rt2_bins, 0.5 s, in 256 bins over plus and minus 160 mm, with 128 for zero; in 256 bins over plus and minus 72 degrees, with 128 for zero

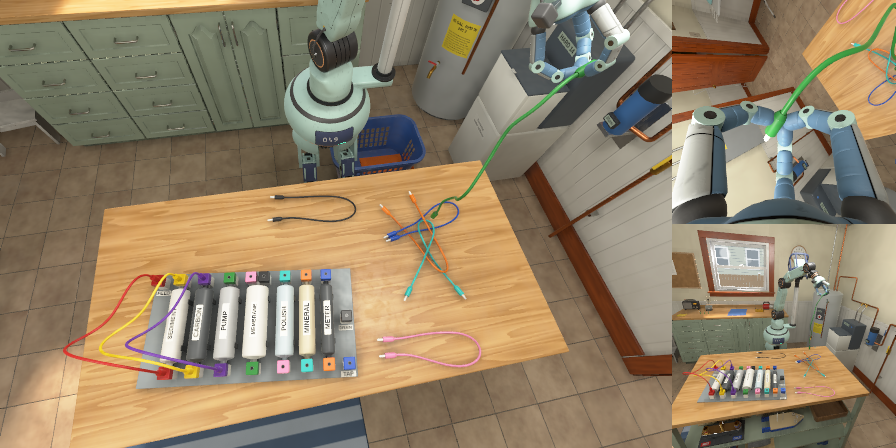R 551 263 623, 60 40 -69, -74 -4 -67, 6, tips 0 -19 132, 6 4 132, -6 5 132. Base. Camera 883 -187 937, -42 12 -90, 18 98 4

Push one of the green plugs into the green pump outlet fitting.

0 128 128 128 128 128 128 255 128 128 128 128 128 128 128 128 128 128 128 128
